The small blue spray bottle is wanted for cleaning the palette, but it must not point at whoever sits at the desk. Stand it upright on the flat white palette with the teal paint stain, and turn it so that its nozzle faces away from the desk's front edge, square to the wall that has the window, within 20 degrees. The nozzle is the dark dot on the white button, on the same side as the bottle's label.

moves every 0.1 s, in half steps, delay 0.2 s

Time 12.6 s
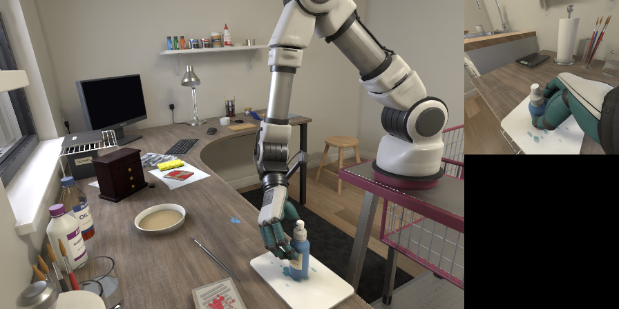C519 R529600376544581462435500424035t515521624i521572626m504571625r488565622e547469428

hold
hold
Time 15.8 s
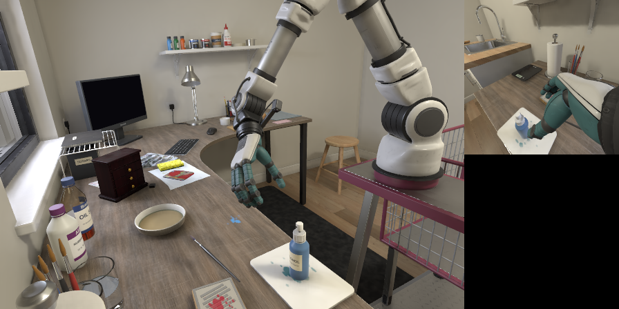C519 R516569387544581462435500424079t515500625i521594625m504594625r488595621e566454433

done
